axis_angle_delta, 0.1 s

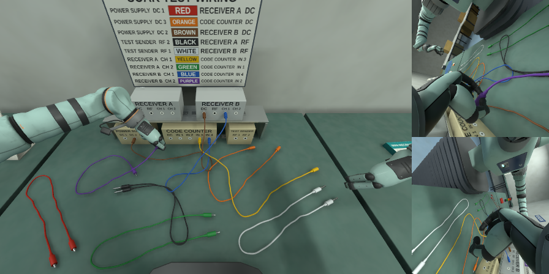R 331 -351 200, 32 12 -94, -33 94 0, 9, tips 15 24 90, 15 54 92, 6 37 62. L 505 164 117, 18 -11 -98, 51 86 0, 1, tips 14 -29 90, 16 -47 92, 6 -38 53. Base. Head 0 39. Camera 153 -1 552, 68 0 -73, 0 -100 0

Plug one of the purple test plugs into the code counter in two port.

right position: 0.0 0.0 0.0; thumb: 0.0 0.0 0.0; index: 0.0 0.1 0.0; middle: 0.0 0.0 0.0
left position: 0.8 -1.5 0.3; rotation: 0.00 0.06 1.00 9.0; gripper: 0.0; thumb: 0.4 -2.0 -1.3; index: 0.4 1.9 -1.4; middle: 0.0 0.0 0.0
base: 0.0 0.0 0.0
